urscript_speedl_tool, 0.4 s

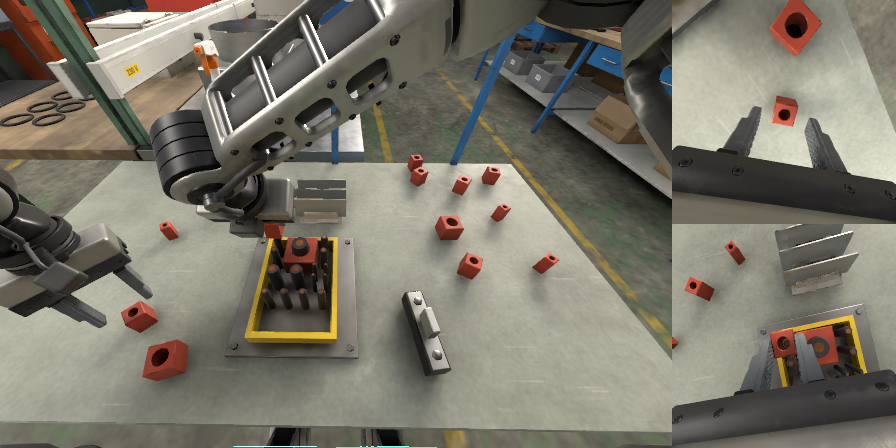R -112 295 270, 0 87 49, 100 0 -1, 27. L -329 352 146, 8 99 -9, -72 0 -69, 53. Base. Head 0 49. Camera 420, 0 75 66, 100 0 0

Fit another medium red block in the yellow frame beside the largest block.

speedl(in_tool([-0.028, 0.000, 0.051, 0.00, -0.02, 0.00]), a=5) # right
rq_move(208) # right
speedl(in_tool([-0.005, 0.004, 0.046, 0.02, -0.02, -0.02]), a=5) # left
rq_move(132) # left
set_base([0.000, 0.000, 0.000])
set_head([0.00, 0.00])
